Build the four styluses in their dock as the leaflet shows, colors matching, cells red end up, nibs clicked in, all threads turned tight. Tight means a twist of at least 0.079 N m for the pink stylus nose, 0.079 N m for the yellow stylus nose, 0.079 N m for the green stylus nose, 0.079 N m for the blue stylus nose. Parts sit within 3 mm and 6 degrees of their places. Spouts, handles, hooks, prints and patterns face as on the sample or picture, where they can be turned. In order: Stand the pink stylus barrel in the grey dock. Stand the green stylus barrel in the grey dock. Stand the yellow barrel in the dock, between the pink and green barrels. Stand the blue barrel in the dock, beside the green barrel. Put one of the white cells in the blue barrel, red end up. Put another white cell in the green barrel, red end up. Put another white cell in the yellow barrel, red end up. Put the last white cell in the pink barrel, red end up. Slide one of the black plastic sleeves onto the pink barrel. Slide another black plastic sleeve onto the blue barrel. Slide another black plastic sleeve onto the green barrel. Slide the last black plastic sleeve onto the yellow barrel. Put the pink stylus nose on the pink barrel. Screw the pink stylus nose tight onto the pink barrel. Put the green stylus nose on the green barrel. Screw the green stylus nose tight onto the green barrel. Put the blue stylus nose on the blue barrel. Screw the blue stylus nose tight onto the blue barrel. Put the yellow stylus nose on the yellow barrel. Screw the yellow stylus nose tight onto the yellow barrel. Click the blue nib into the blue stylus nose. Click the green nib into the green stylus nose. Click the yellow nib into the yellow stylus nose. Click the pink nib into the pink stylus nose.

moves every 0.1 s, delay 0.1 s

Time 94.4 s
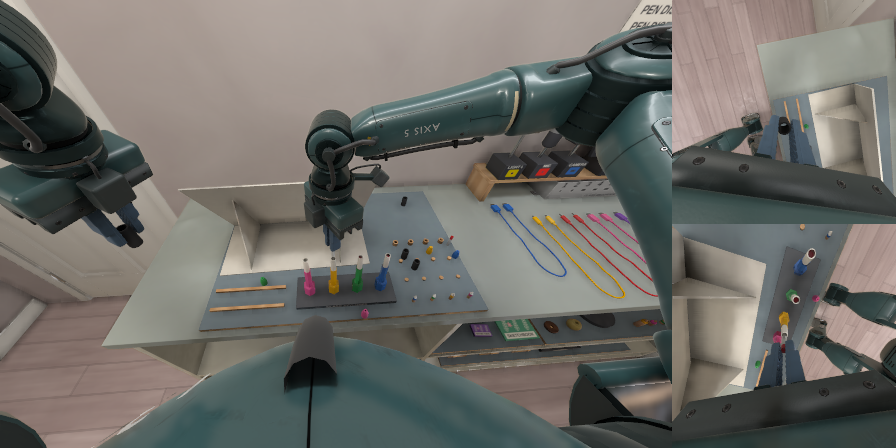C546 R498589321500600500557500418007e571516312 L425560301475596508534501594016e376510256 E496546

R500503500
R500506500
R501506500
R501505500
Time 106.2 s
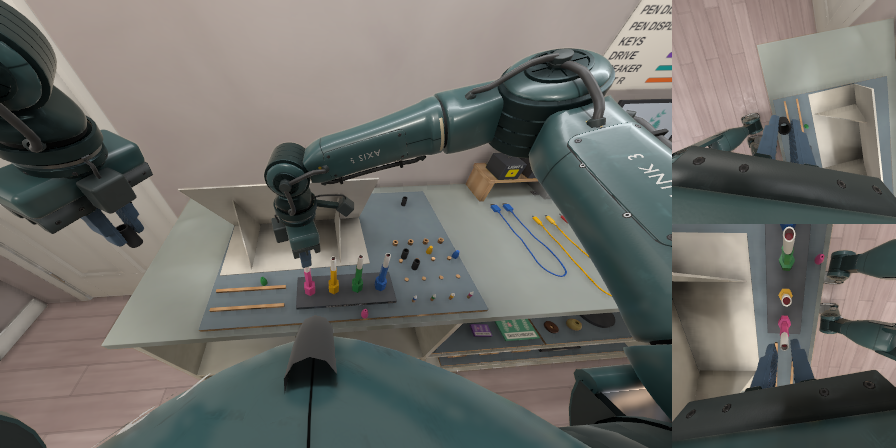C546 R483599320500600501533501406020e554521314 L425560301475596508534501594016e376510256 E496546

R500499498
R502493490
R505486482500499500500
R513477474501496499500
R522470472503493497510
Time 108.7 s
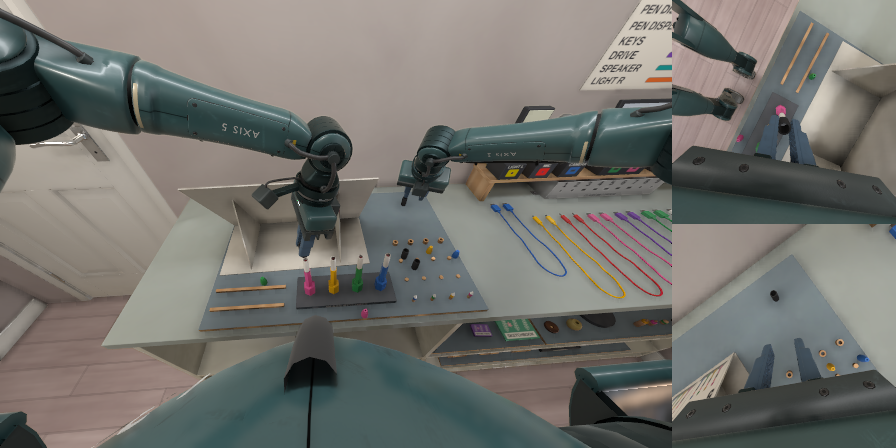C546 R556603379512589544596502471030e598526304 L482590319475596491467500594016e430511301 E496546

R510529544502494499500
R507530543502496499500
R503529537502497499500
R500524529
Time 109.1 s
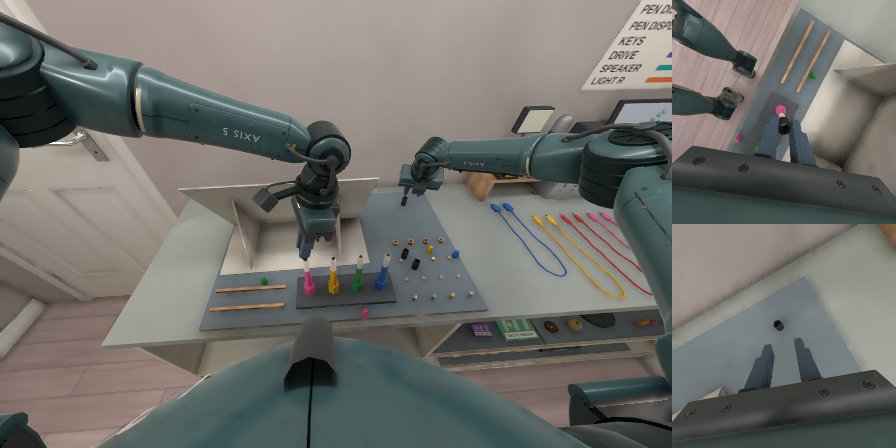C546 R562615398511587547598499480030e587538310 L482591319475596491467500594016e429511301 E496546

R498519521
R497513514501500501500
R497507507
R498502503
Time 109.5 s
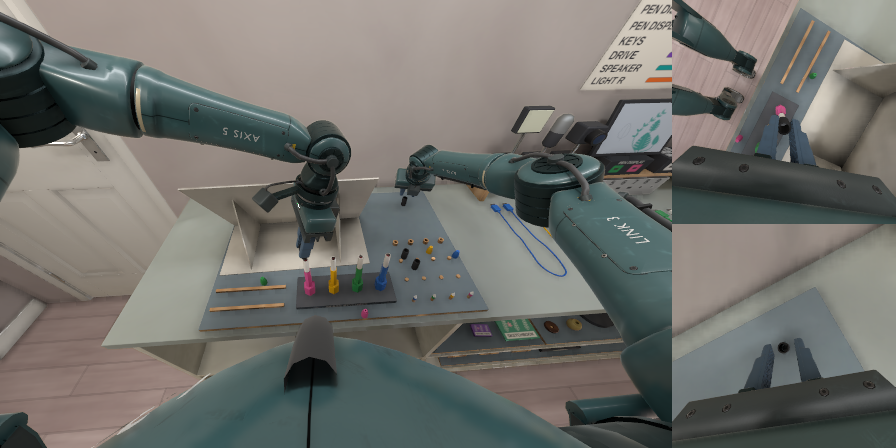C546 R563624408510587548598499481030e576549313 L482591319475596491467500594016e429511301 E496546

hold
hold
hold
hold
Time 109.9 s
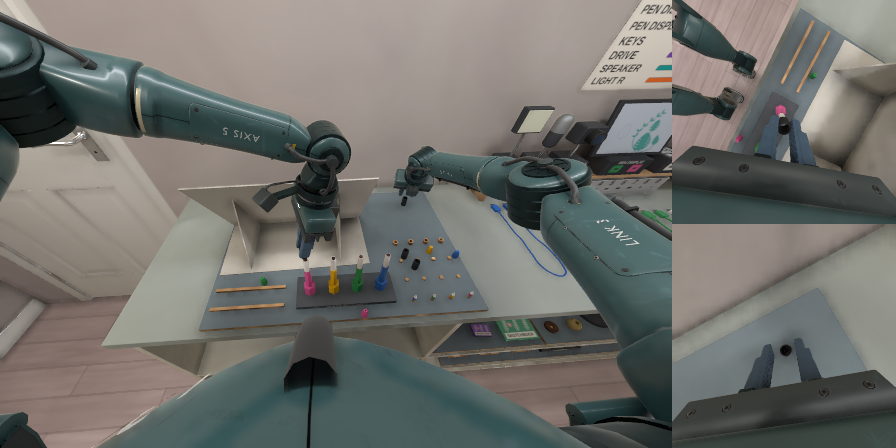C546 R562624408510587549598499481030e574550313 L482591319475596491467500594016e429511301 E496546

L500503500
L500507500e504500501
L500508500
L501506500
L500506500
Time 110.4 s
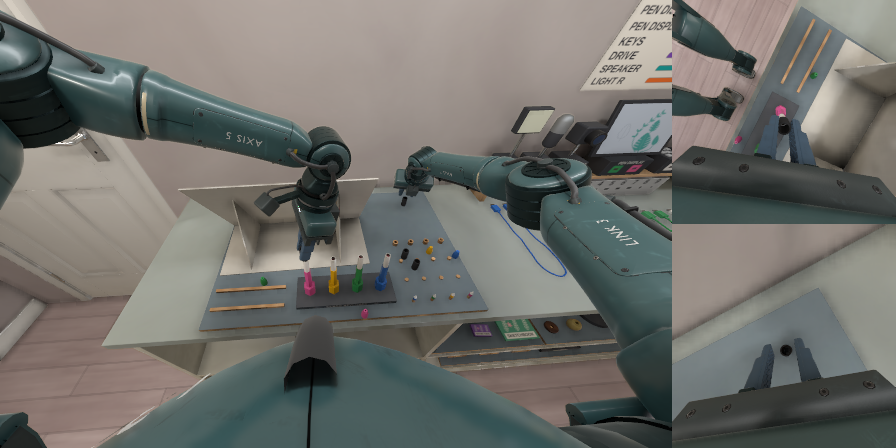C546 R562624408510587549598499481030e574550313 L482594319475596491467500594016e430512301 E496546

L500506500
L500509500
L500512500
R500500500 L500514500
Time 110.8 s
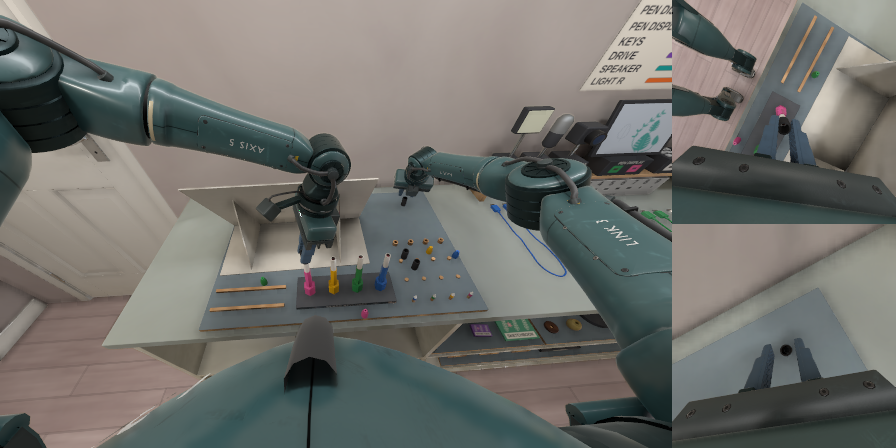C546 R562624408510587549598499481030e574550314 L482596319475596491467500594016e431513302 E496546

L500516499
L500517499
L500516500
L500514500
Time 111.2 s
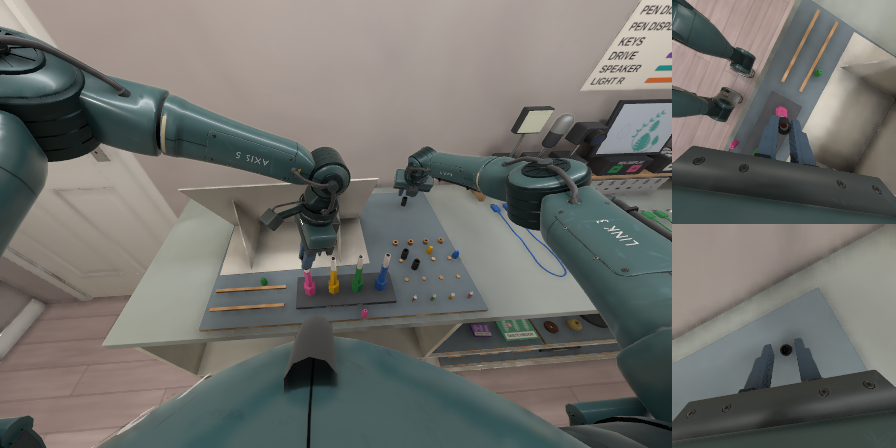C546 R562624408510587549598499481030e574550314 L482601319475596491467500594016e432516303 E496546

L500512500
hold
L499506499
hold
